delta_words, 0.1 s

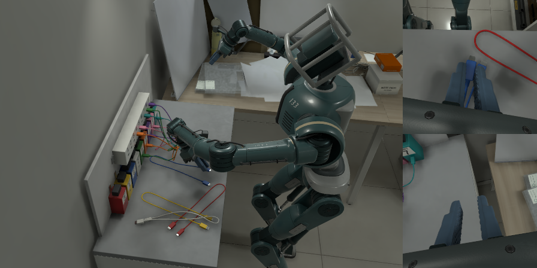R 68 915 1603, -57 82 8, 13 -1 99, 22. L 33 1103 1079, 54 81 -21, -36 0 -93, 12. Base. Camera 1175, 1 65 76, 100 -2 0

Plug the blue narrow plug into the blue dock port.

R right 0 L left 3 up 10 near 3 ccw 10 close 12 B500500500
